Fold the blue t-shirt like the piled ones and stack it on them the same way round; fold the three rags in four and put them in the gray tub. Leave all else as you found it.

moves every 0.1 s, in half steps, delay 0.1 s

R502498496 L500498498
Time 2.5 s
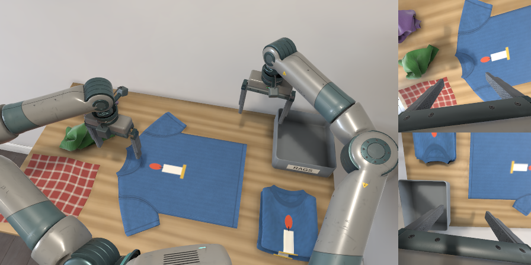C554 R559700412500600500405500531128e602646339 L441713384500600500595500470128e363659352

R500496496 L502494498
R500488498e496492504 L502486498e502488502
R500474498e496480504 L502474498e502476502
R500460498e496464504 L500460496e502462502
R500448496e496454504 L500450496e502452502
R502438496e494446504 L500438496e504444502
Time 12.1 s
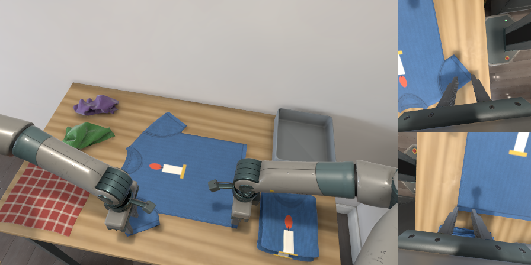C554 R536731336500600500518500598040e609630308 L455732328500600500482500402040e379633348

R498524500 L494526502
R498526500 L496526502
R498526500 L496524502
R498526500 L496526500
R498524500 L496524500
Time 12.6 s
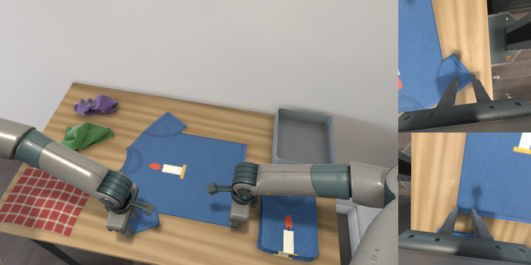C554 R536737336500600500518500598040e607633309 L454737329500600500482500402040e378637348

R498518498 L496518500
Le502498502
Re498504502
hold
hold
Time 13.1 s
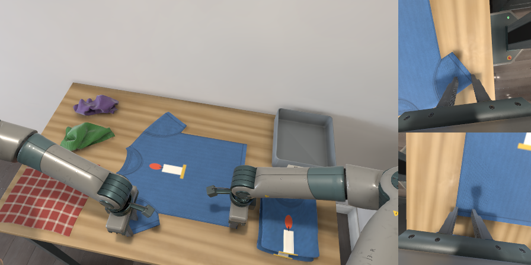C554 R536741336500600500518500598040e607636309 L454741329500600500482500402040e378639348

hold
R500502498 L500502498
R500504500 L500504498
hold
hold
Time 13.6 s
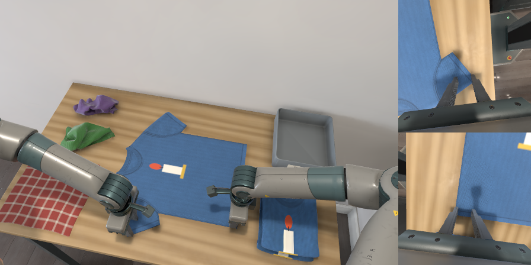C554 R536741336500600500518500598040e607635310 L454741329500600500482500402040e379639348

hold
R500502498 L500502498
R500504498 L500504498
hold
R500504498 L500504498
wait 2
R500504498500500500494 L500504498500500500494
hold
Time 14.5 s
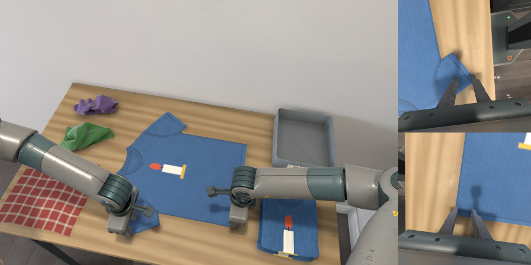C554 R536741336500600500518500598040e607636310 L454741329500600500482500402040e379639348

hold
hold
R500504498500500500494 L500504498500500500494
hold
hold
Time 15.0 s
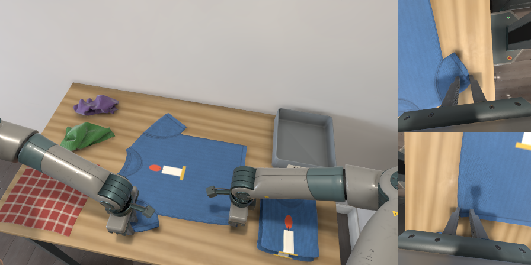C554 R536741337500600501518499598029e607636310 L454741329500600500482500402029e379639348

R500504498498500500494 L500504498500500500494
hold
hold
hold
R500504496500500500494 L498504500500500500494
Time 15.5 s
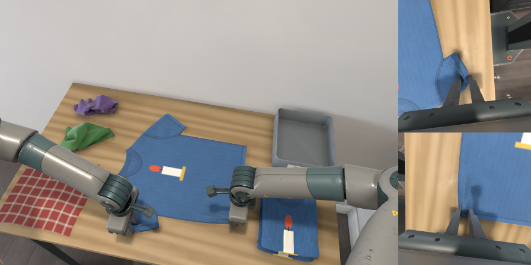C554 R536741337501600500518500598023e606636310 L454741329500600500482500402023e379639348

hold
hold
hold
R500504496500500502494 L498504498500500502493
hold
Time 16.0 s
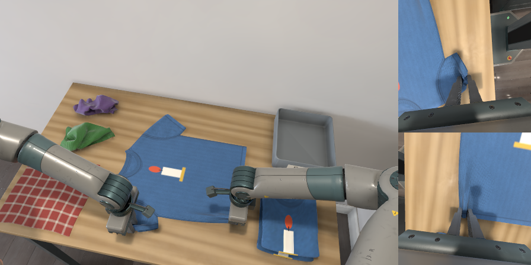C554 R536741337501600500518500598012e606636310 L454741329501600500482500402011e378639348

hold
hold
R500504498498500500496 L500504498500500500497
L500504498500500500497
R500504498
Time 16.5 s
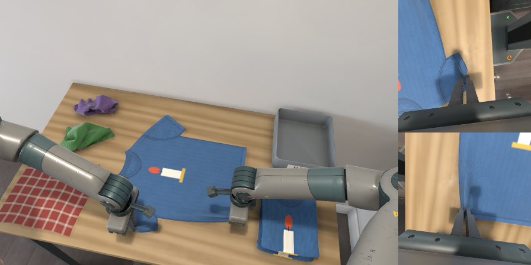C554 R536741337500600500518500598007e607636309 L454741329500600500482500402008e379639348

hold
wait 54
R500498496 L500480502
R500490496 L500458506
R500480496 L502436508
R498470494 L502424508502500500495
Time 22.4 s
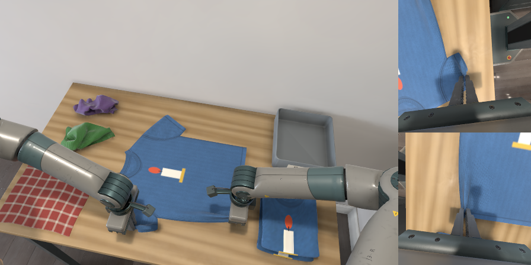C554 R536741336500600500518500598007e607636309 L454739330500600500482500402007e379637348

R498462492500500500495 L502418506
R498458492 L502416504500500500500
R498452492e502464496 L502414502
R497446488e500462496 L500410500
R497438482 L500404500
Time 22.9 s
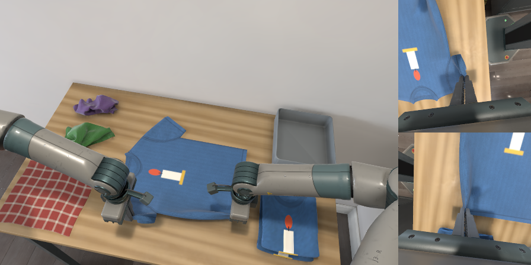C554 R535734335500600500518500598004e608631308 L454722331500600500482500402004e376626346

R495430476 L500400500
R495422472 L500396500
R493418470 L500396500
R493414470 L500396498e489432475
R493412470 L500396498
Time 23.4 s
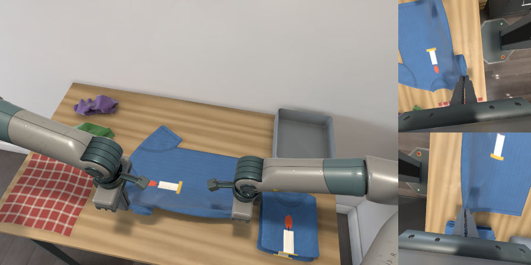C554 R535719331500600500518500598004e610622305 L454702332500600500482500402004e373612342

R493410470e503442480 L500394496
R495408468e501440478 L498394492
R493404468e501436476 L497394488
R494402466e503438472 L497394482
R494398466 L495392478
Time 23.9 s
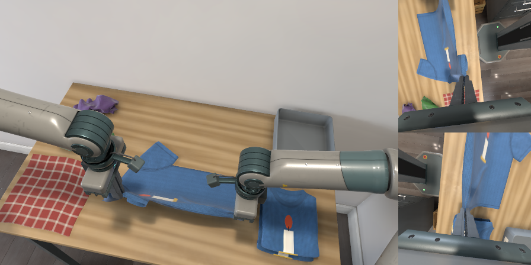C554 R533700325500600500518500598004e611609300 L454680331500600500482500402004e371598336

R494396466 L495392474
R494396466 L495394472
R492398464 L495398472e494450466
R492402464e496442466 L495402472e496452466
R492408464 L495406472e495454468
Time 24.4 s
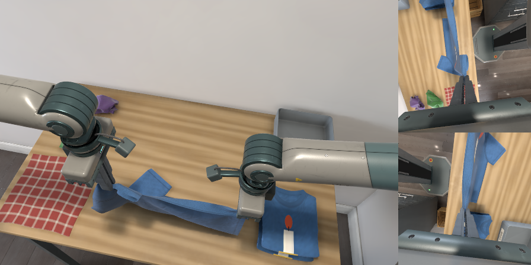C554 R532679318500600500518500598004e612597293 L453658327500600500482500402004e369587329

R494414464 L493412474e497460472
R494418464 L495416474e499464474
R494422464 L495422476e499468474
R494424464 L495424476
R492428464 L495426476
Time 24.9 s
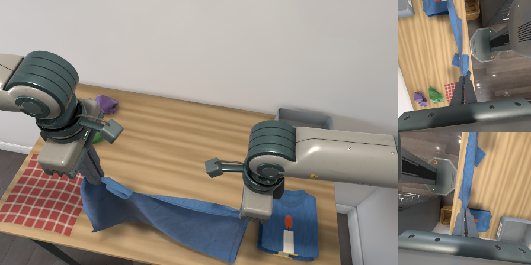C554 R531661311500600500518500598004e612586286 L452640321500600500482500402004e368578322

R492430464 L495426474
R492434464 L495430474
R492436462 L495434474
R492440462e493466472 L493438474e501472476
R494444464 L495444474
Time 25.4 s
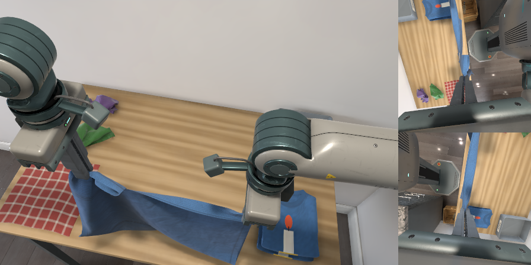C554 R530647304500600500518500598004e611579280 L452625317500600500482500402004e368572317

R495460472 L495460480
L499478488
hold
hold
hold
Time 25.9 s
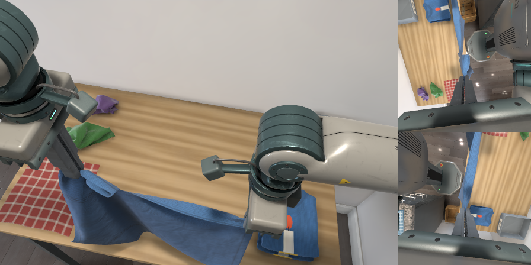C554 R529639299500600500518500598004e610574276 L451617313500600500482500402004e368568314

hold
hold
hold
R498498496 L498498496
hold
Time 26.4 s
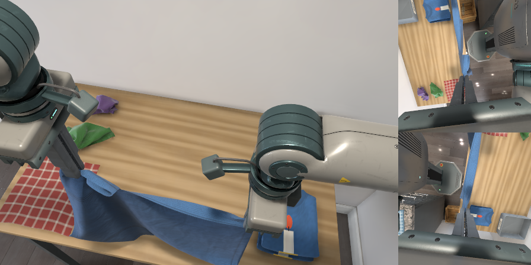C554 R529639299500600500518500598004e610574276 L451617313500600500482500402004e368568314

hold
hold
hold
hold
hold
